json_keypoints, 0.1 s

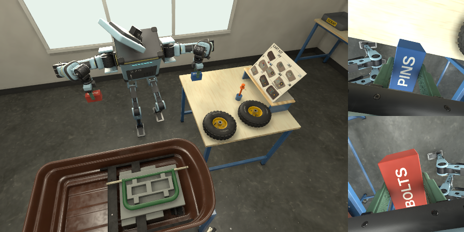R 369 -393 271, 0 1 -100, -100 8 0, 56. L 366 398 273, 1 0 -100, 100 -9 1, 43. Base. Camera 1475 -127 1227, -61 19 -77, 29 96 0
{"right": {"points": [368.6, -394.6, 391.2, 406.6, -396.4, 271.2, 331.0, -390.2, 271.2]}, "left": {"points": [365.0, 398.0, 393.3, 397.5, 395.1, 273.6, 334.7, 400.6, 273.0]}, "base": [0.0, 0.0, 0.000]}

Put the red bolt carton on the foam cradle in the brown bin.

{"right": {"points": [368.8, -394.1, 391.8, 404.3, -395.8, 271.8, 333.6, -390.0, 271.8]}, "left": {"points": [365.2, 398.5, 393.2, 395.4, 395.8, 273.5, 337.2, 400.8, 273.0]}, "base": [62.2, -20.3, 0.000]}
